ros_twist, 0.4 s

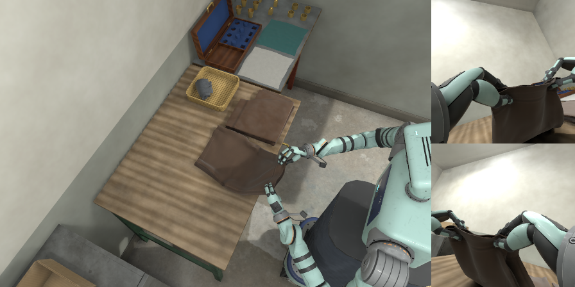R 433 -71 975, 47 81 -35, 60 0 80, 0, tips 13 29 105, 18 40 105, 3 40 106. L 439 44 969, 53 -76 -38, -60 -1 -80, 1, tips 13 -28 105, 18 -43 106, 5 -41 106. Base. Camera 364 543 2148, 27 -43 -86, -89 -45 -5

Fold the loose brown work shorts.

right_twist: {linear: {x: 0.009, y: 0.007, z: 0.051}, angular: {x: -0.01, y: 0.52, z: 0.02}}
right_gripper: {position: 0.000}
right_thumb: {thumb_x: 0.000, thumb_y: 0.000, thumb_z: 0.000}
right_index: {index_x: 0.000, index_y: 0.000, index_z: 0.000}
right_middle: {middle_x: 0.000, middle_y: 0.000, middle_z: 0.000}
left_twist: {linear: {x: 0.010, y: 0.007, z: 0.047}, angular: {x: -0.01, y: 0.51, z: -0.01}}
left_gripper: {position: 0.000}
left_thumb: {thumb_x: 0.000, thumb_y: 0.000, thumb_z: 0.000}
left_index: {index_x: 0.000, index_y: 0.000, index_z: 0.000}
left_middle: {middle_x: 0.000, middle_y: 0.000, middle_z: 0.000}
cmd_vel: {linear: {x: 0.000, y: 0.000}, angular: {z: 0.000}}
